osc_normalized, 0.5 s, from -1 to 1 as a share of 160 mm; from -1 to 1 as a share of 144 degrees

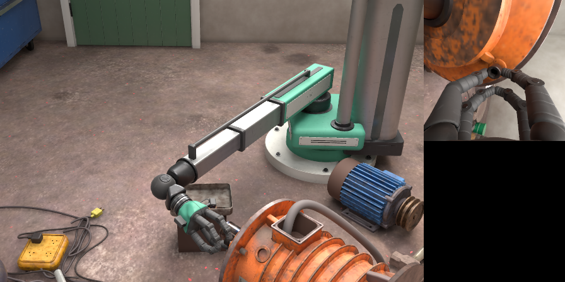R 390 922 283, -70 67 -24, -22 12 97, 16, tips 19 -15 146, 18 18 146, -18 5 143, -18 -5 143. Camera 349 1907 1184, 6 -86 -51, -100 -6 -1

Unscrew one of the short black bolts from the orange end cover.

[-0.060, -0.042, 0.091, 0.312, -0.264, 0.086, 0.99, 0.000, 0.000, 0.000, 0.000, 0.000, 0.000, 0.000, 0.000, 0.000, 0.000, 0.000, 0.000]
